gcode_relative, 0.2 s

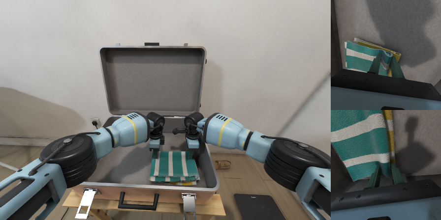R 629 -130 63, -15 0 -99, 99 -2 -15, 30. L 633 51 58, -16 1 -99, 99 -4 -16, 28. Base. Head 0 34. Camera 272 0 596, 82 0 -57, 0 -100 0

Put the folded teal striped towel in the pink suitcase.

T1 G91 G1 X8.6 Y0.2 Z2.1 A-0.5 B-4.7 C0.0 S31.7
T2 G91 G1 X8.6 Y-0.5 Z2.0 A-0.2 B-4.7 C0.1 S31.8
